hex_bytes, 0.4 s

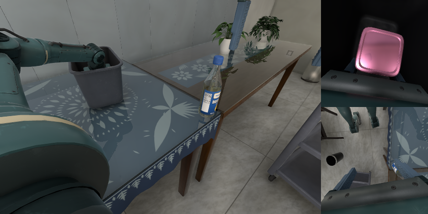R 183 70 255, 0 100 0, -76 0 65, 110. L -300 364 677, -21 88 43, 90 0 44, 68. Camera 416, 0 60 80, 100 0 0

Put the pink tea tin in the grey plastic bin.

80080080080080080000082A7F67BD800800800277
